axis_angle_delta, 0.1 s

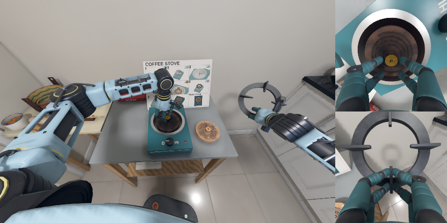R 579 -321 149, 81 -13 -58, -16 -99 0, 0, tips 18 -7 131, 19 7 130, -19 8 130, -19 -7 130. L 497 127 98, 0 0 -100, -97 25 0, 32, tips 18 24 131, 19 -24 131, -19 -23 131, -19 23 131. Base. Head 14 48. Camera 131 18 559, 65 16 -74, 24 -97 0

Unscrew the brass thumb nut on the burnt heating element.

right position: 0.0 0.0 0.1; rotation: -0.09 -1.00 0.02 0.4; gripper: 0.0; thumb: 0.0 2.9 -1.8; index: 0.0 -4.4 -4.7; middle: 0.0 -4.3 -4.1; ring: 0.0 4.3 -4.0
left position: 1.0 -0.6 0.0; rotation: 0.00 0.00 -1.00 36.5; gripper: 3.2; thumb: 0.0 0.1 0.0; index: 0.0 0.0 0.0; middle: 0.0 -0.1 0.0; ring: 0.0 0.1 0.0
base: 0.0 0.0 0.0
